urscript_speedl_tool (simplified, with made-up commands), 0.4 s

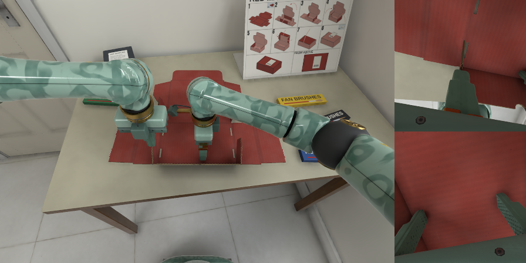R 16 529 330, 0 100 0, -1 0 100, 99. L -126 447 282, 1 100 -1, 100 -1 -1, 0. Base. Head 0 55. Camera 543, 0 82 58, 100 0 0

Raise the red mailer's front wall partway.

right: speedl(in_tool([0.000, 0.000, 0.000, 0.00, 0.00, 0.00]), a=5)
right: rq_move(26)
left: speedl(in_tool([0.083, -0.013, -0.025, 0.00, 0.06, 0.00]), a=5)
left: rq_move(254)
set_base([0.000, 0.000, 0.000])
set_head([0.00, 0.00])
